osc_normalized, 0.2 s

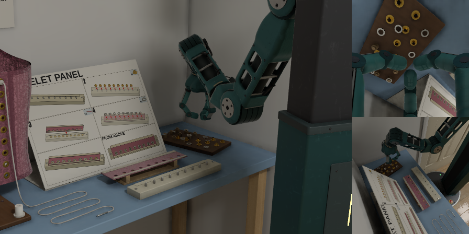R 529 12 845, 0 0 -100, -64 77 0, 12, tips 0 -14 137, 12 7 136, -12 7 136. Base. Camera -1028 729 1391, 88 -36 -30, -37 -93 3

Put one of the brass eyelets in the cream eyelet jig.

[-0.001, 0.000, -0.050, 0.000, 0.000, 0.000, 0.84, 0.000, 0.000, 0.000, 0.000, 0.000, 0.000, 0.000, 0.000, 0.000, 0.000, 0.000, 0.000]
